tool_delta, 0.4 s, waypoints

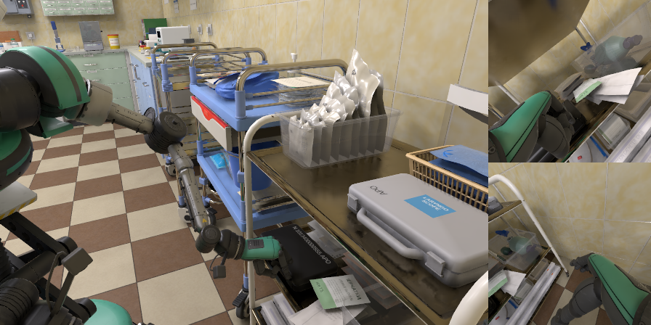R -131 448 307, 50 67 55, 58 21 -79, 96, tips 15 -12 123, 21 106 124, 4 106 125, -13 107 122, -28 104 102. L 82 599 632, 50 87 3, -87 50 -4, 0, tips 21 -44 81, 16 -54 126, 6 -43 75, -10 -40 66, -22 -39 60. Camera 1094, -1 40 92, 100 4 0

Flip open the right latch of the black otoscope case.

R501501501500500500500 L503511510497500501500t500499500i502509497m500500500r500500500l500500500
